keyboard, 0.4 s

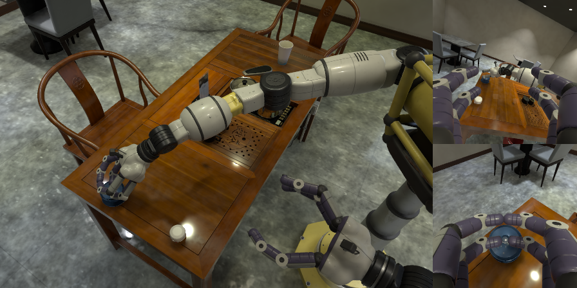R -435 1056 653, -76 62 -21, -27 0 96, 0, tips 29 -14 210, 29 9 211, -29 20 211, -29 -19 211. L 159 701 364, -80 7 59, 54 -35 77, 129, tips 29 77 235, 29 -77 235, -29 -77 235, -29 77 235. Camera 1911, 1 77 64, 100 -2 0

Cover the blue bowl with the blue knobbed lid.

R> f6
